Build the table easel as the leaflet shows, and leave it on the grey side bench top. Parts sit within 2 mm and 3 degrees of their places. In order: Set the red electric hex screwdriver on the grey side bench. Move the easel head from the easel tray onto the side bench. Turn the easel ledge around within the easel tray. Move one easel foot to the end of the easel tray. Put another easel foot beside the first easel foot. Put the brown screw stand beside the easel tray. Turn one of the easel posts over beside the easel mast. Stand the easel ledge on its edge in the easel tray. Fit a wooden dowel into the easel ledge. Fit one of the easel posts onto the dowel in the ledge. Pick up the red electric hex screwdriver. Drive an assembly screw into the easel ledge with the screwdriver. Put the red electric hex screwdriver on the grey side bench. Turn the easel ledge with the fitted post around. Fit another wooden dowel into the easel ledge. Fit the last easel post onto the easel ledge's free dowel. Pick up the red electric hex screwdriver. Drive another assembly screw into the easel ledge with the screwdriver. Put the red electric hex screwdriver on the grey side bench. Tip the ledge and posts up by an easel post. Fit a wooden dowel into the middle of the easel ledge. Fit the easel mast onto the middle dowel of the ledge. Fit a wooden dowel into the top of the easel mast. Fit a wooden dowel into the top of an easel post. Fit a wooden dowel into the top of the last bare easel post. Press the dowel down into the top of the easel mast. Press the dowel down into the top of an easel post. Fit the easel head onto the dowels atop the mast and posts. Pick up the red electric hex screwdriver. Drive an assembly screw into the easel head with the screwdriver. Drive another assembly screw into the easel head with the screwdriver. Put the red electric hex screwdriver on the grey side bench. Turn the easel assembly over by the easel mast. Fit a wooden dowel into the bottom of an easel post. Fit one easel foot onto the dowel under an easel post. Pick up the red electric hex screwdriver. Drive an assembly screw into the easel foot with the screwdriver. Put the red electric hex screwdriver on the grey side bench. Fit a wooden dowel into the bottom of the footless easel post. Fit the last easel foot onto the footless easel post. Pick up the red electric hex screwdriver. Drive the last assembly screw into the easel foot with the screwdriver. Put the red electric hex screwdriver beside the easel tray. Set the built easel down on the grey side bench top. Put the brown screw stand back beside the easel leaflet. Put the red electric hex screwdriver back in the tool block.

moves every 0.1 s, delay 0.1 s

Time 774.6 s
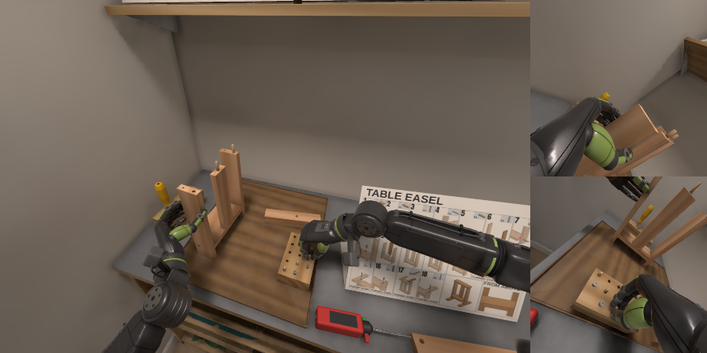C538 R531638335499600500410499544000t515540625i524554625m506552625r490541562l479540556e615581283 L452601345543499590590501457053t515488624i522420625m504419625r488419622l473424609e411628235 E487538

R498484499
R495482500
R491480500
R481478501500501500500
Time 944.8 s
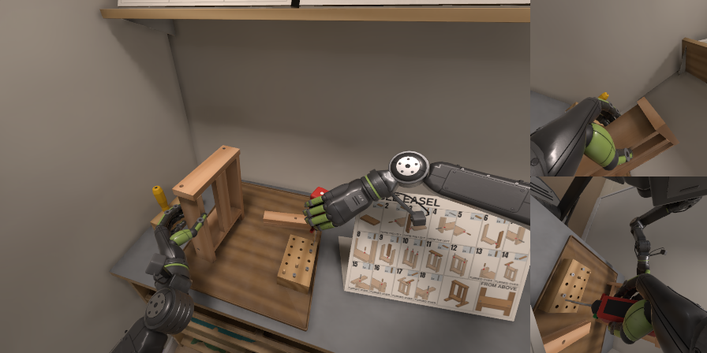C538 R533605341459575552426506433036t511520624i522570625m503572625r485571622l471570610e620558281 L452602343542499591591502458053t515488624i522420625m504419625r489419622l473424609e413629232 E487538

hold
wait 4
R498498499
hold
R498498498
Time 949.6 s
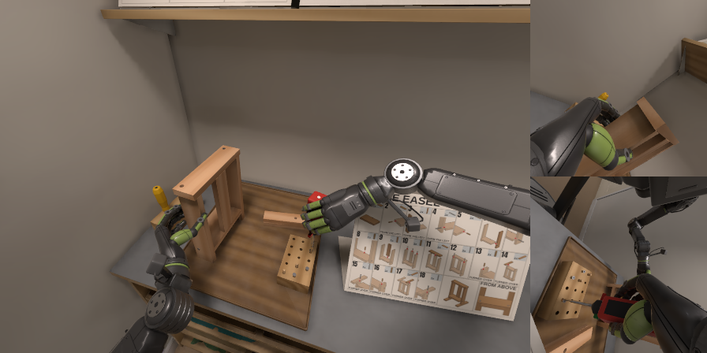C538 R532609341457576549426501433036t510520624i522570625m503572625r484571622l469570610e620560282 L452602344542499591591502458053t515488624i520420625m504419625r488419622l473424609e413629232 E487538

hold
hold
hold
Rt506541485r502493498l500499500
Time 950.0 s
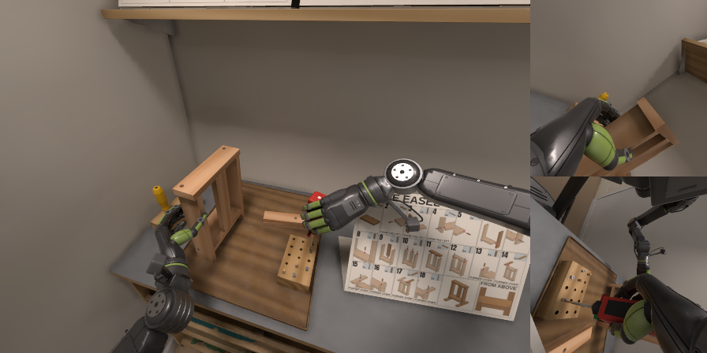C538 R532609341457575549426501433036t509520624i522569625m503572625r484571622l469570610e620560282 L452602344542499591591502458053t515488624i520420625m504419625r488419622l473424609e413629232 E487538

hold
hold
hold
hold
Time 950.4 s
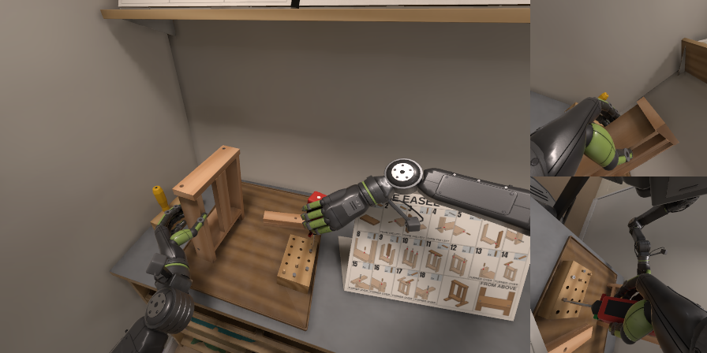C538 R532609341457576549426501433036t510520624i522569625m503572625r485571622l469570610e620560282 L452602344542499591591502458053t515488624i520420625m504419625r488419622l473424609e413629232 E487538

hold
hold
hold
hold
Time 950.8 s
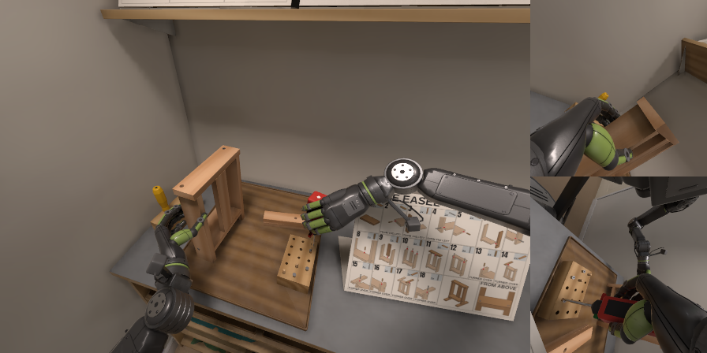C538 R532609341457576549426501433036t510520624i522569625m503572625r485571622l469570610e620560282 L452602344542499591591502458053t515488624i520420625m504419625r488419622l473424609e413629232 E487538

hold
hold
hold
hold
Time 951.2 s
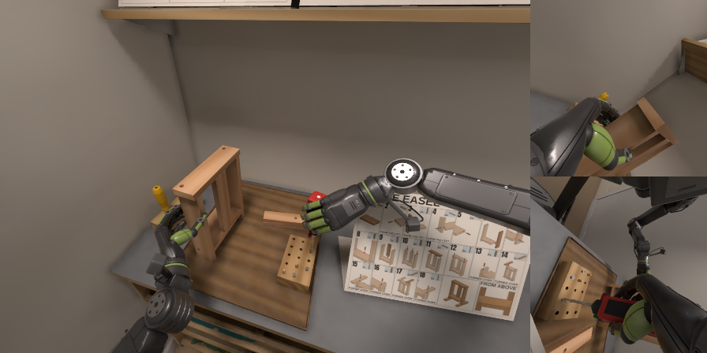C538 R532609341457576549426501433036t511520624i522570625m503572625r485571622l469570610e620560282 L452602344542499591591502458053t515488624i520420625m504419625r488419622l473424609e413629232 E487538

hold
hold
hold
hold
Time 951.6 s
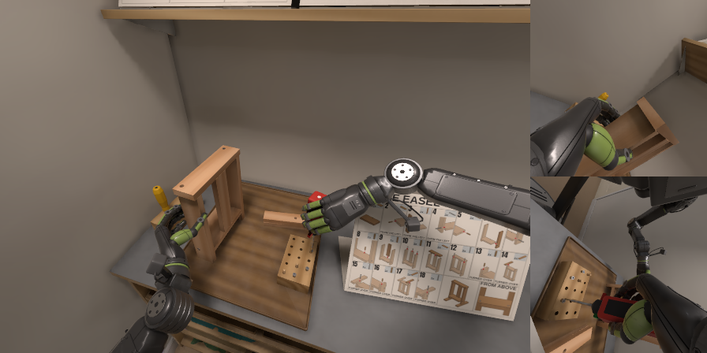C538 R532608341457576549426501433036t511520624i522570625m503572625r485571622l469569610e620560282 L452602344542498591591502458053t515488624i520420625m504419625r488419622l473424609e413629232 E487538

R500499499
R500495499i499480493r501494498l502500500
R500493500l504499499
R499492500
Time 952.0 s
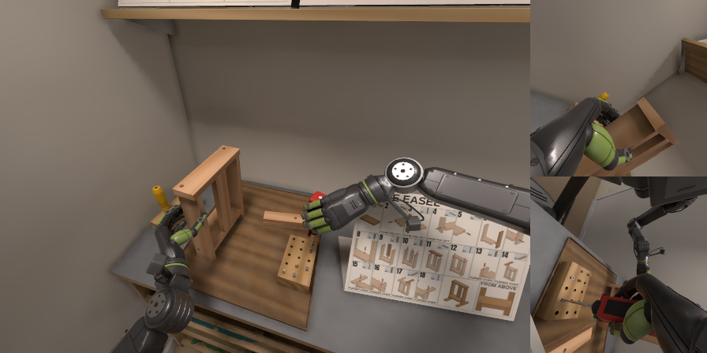C538 R532607341457576549426501433036t511520624i522570625m503572625r485571622l471569609e619560282 L452602344542499591591502458053t515488624i520420625m504419625r488419622l473424609e413629232 E487538

Rt503541485r501495499l504498499
R499497498
Rl502499500
Rt504541485l500499500
